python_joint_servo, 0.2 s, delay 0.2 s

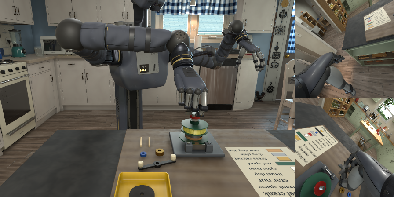R joints 106 33 -101 99 65 -81 86, 605 -138 141, 0 0 -100, 95 -30 0, 14, tips 17 26 107, 17 67 108, 6 44 65, -10 40 58, -21 40 52. L joints -12 73 51 127 82 -98 24, 378 425 211, 0 0 -100, -100 0 0, 96, tips 15 12 123, 21 -106 124, 4 -106 125, -13 -107 122, -28 -104 102. Torso joints 582. Base. Camera 989 -514 344, -83 49 -28, 51 86 0
right.servo_j([1.848, 0.583, -1.771, 1.733, 1.141, -1.417, 1.506])
right.gripper.move(0.014)
right.move_thumb(0.017, 0.026, 0.107)
right.move_index(0.017, 0.067, 0.108)
right.move_middle(0.006, 0.044, 0.065)
right.move_ring(-0.010, 0.040, 0.058)
right.move_little(-0.021, 0.040, 0.052)
left.servo_j([-0.203, 1.276, 0.897, 2.219, 1.433, -1.709, 0.413])
left.gripper.move(0.096)
left.move_thumb(0.015, 0.012, 0.123)
left.move_index(0.021, -0.106, 0.124)
left.move_middle(0.004, -0.106, 0.125)
left.move_ring(-0.013, -0.107, 0.122)
left.move_little(-0.028, -0.104, 0.102)
torso.move(0.582)
base.move(0.000, 0.000, 0.000)

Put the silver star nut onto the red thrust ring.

right.servo_j([1.883, 0.541, -1.719, 1.871, 1.184, -1.461, 1.539])
right.gripper.move(0.000)
right.move_thumb(0.018, 0.034, 0.103)
right.move_index(0.019, 0.057, 0.103)
right.move_middle(0.006, 0.045, 0.064)
right.move_ring(-0.010, 0.043, 0.056)
right.move_little(-0.021, 0.041, 0.051)
left.servo_j([-0.203, 1.278, 0.896, 2.221, 1.433, -1.707, 0.415])
